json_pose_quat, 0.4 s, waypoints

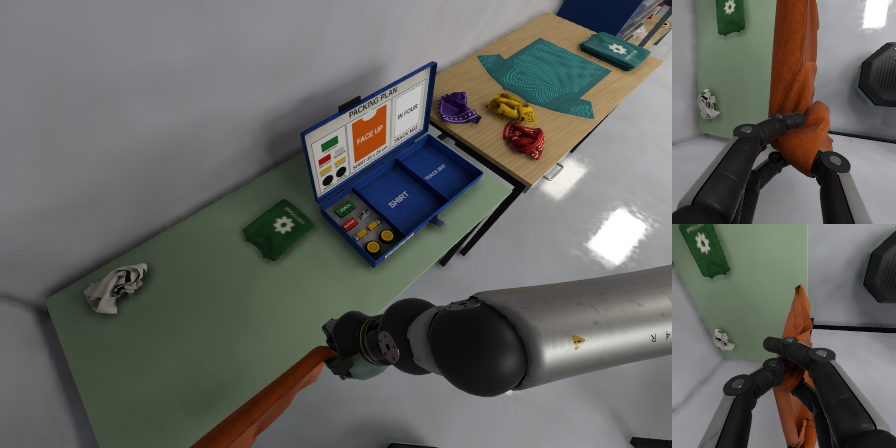R 623 -36 501, 30 20 -93, -95 2 -30, 0, tips 0 2 143, 23 -12 140, 0 18 150, -23 -6 142. L 625 306 507, 31 -25 -92, -95 -1 -32, 0, tips 0 0 141, 23 12 140, 0 -12 151, -23 12 140. Base. Camera 561 33 1053, 38 -35 -85, -64 -77 3
{"right": {"position": [0.623, -0.036, 0.501], "rotation": [0.178, -0.699, 0.691, -0.039], "gripper": 0.000, "thumb": [0.000, 0.002, 0.143], "index": [0.023, -0.012, 0.140], "middle": [0.000, 0.018, 0.150], "ring": [-0.023, -0.006, 0.142]}, "left": {"position": [0.625, 0.306, 0.507], "rotation": [0.025, -0.681, 0.703, -0.201], "gripper": 0.000, "thumb": [0.000, 0.000, 0.141], "index": [0.023, 0.012, 0.140], "middle": [0.000, -0.012, 0.151], "ring": [-0.023, 0.012, 0.140]}, "base": [0.000, 0.000, 0.000]}

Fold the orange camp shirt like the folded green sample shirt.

{"right": {"position": [0.626, -0.037, 0.499], "rotation": [0.178, -0.698, 0.692, -0.038], "thumb": [0.000, 0.022, 0.130], "middle": [0.000, -0.008, 0.139], "ring": [-0.023, -0.008, 0.141]}, "left": {"position": [0.628, 0.305, 0.506], "rotation": [0.025, -0.682, 0.703, -0.199], "thumb": [0.000, -0.014, 0.132], "index": [0.023, 0.013, 0.140], "middle": [0.000, 0.014, 0.139], "ring": [-0.023, 0.013, 0.140]}, "base": [-0.016, 0.003, 0.000]}
